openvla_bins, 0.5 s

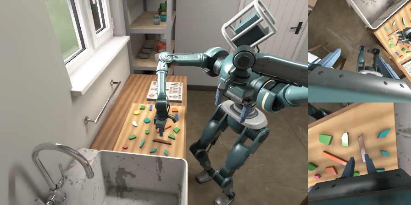R 48 181 1128, 3 81 59, -26 58 -78, 30. L 283 29 697, 3 81 58, -44 -51 74, 110. Base. Camera 887, -3 -81 -58

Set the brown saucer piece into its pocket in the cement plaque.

126 138 130 128 133 131 71 128 128 128 128 128 128 255 128 128 128
